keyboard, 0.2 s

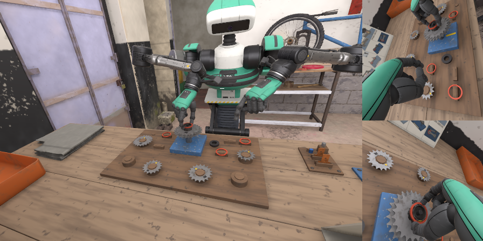R -5 301 597, -3 100 1, -68 -2 -74, 24, tips 15 19 124, 15 71 125, 6 45 62, -10 42 56, -22 42 51. L 237 265 544, 2 100 0, 98 -2 22, 0, tips 33 -78 94, 29 -110 121, 6 -40 64, -10 -38 59, -22 -37 54. Base. Camera 421, -4 43 90, 100 10 0

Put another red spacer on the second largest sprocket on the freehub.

R> f2 x15
